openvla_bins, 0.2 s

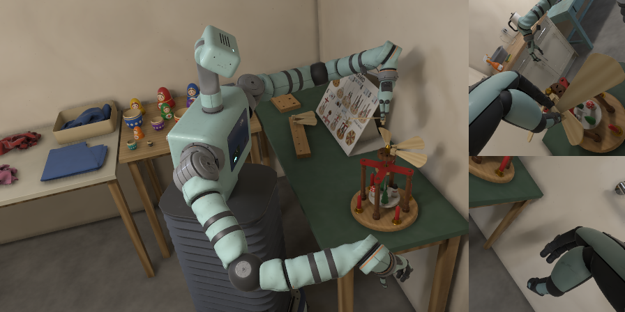R 418 328 1097, 15 81 57, 89 -36 27, 35, tips 12 15 104, 18 63 106, 4 63 105. L 497 -135 1398, 13 83 54, 22 -56 80, 1, tips 13 -29 104, 13 -49 105, 6 -38 53. Base. Camera 1897, -16 -81 -57

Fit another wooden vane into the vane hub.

128 128 128 128 128 128 111 128 128 128 128 128 128 128 128 128 123 139 114 136 163 154 0 128 128 128 128 128 128 128 128 128 128 128 128
